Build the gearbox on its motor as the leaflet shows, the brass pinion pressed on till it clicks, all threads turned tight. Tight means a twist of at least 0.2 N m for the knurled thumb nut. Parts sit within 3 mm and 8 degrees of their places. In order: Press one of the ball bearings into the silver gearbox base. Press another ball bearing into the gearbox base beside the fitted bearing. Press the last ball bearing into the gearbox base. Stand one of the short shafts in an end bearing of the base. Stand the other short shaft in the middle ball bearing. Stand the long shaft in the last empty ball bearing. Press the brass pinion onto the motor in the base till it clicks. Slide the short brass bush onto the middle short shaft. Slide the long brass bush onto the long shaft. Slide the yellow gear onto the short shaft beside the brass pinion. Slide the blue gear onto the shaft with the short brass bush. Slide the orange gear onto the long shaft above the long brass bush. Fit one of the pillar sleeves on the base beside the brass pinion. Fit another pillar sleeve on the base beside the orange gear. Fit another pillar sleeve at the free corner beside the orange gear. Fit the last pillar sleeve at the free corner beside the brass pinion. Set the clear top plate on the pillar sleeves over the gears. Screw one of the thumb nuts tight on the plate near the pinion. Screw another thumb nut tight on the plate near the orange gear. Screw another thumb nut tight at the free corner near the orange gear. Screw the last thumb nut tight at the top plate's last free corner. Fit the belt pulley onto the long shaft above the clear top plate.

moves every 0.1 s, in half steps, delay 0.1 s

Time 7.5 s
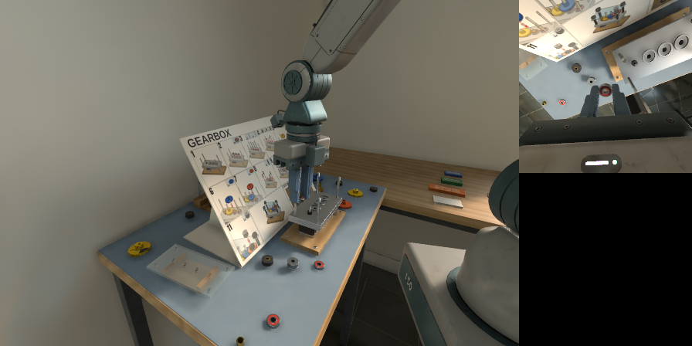C522 R520558366500600500585500553021e565441318

R554510575500594500500e468510517
R548544566501594498500
R534572548501592498500
R519582526501584498500
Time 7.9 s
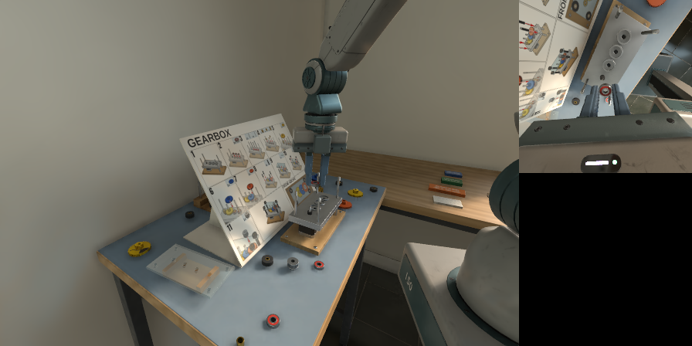C522 R531559381500600500599500488021e560443322

R510568511500558500500
R504548505500532500500
R502526501502514501500
R498512499500506500500
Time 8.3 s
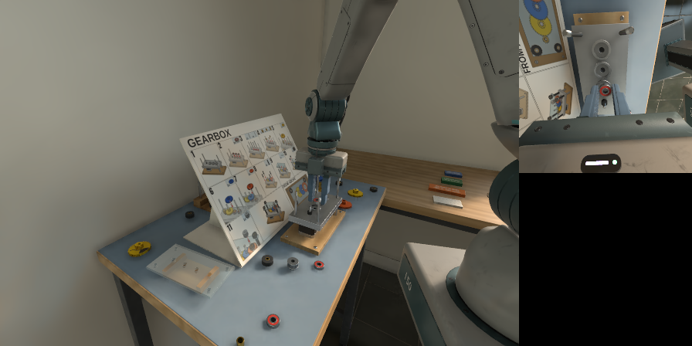C522 R534573385500600500585500447021e547449328

R498502499500502500500
R500500500
hold
hold
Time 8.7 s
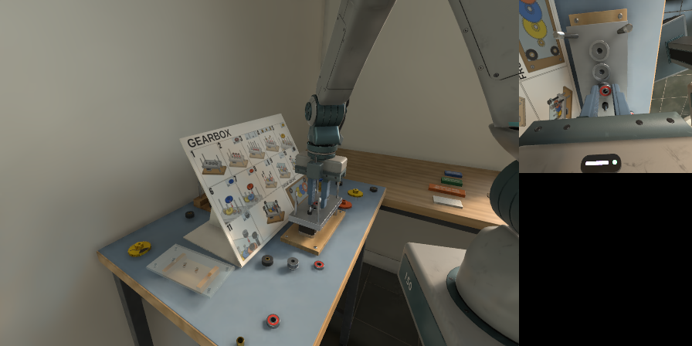C522 R534575385500600500583500444021e545450328

R494498498495500504500
R489496495491500506500
R491498496
R497502498
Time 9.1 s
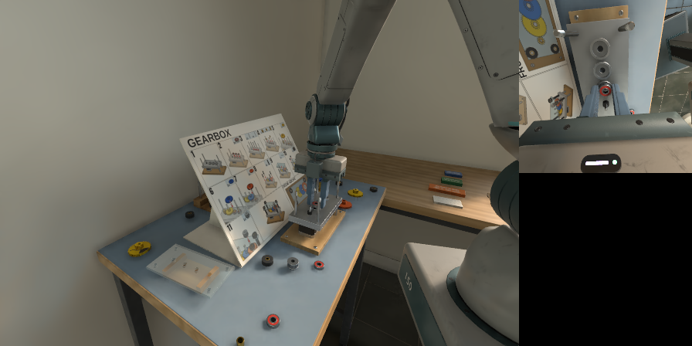C522 R533574385498600497583500444021e546450329

R500506500
hold
R501504503
hold
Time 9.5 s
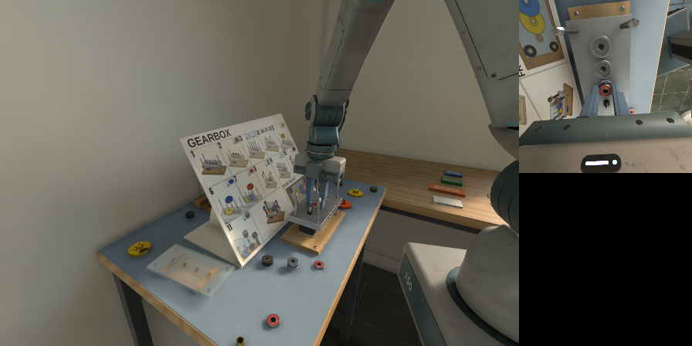C522 R532575385497600496583500444021e546450330

R501500503
R501500503
R502502501504500498500
R500502500508500495500
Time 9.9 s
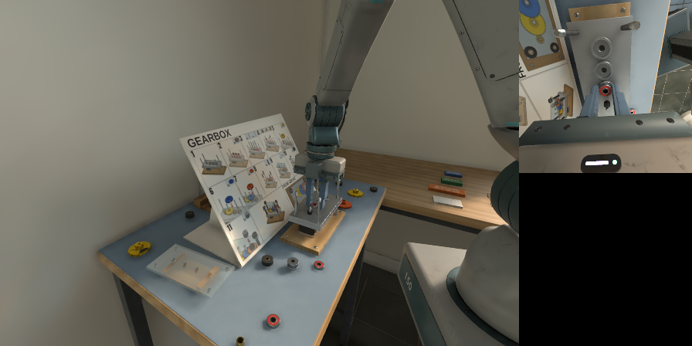C522 R532575385497600496583500444021e545450331

R500504500508500495500
R498506499
R498508499
hold
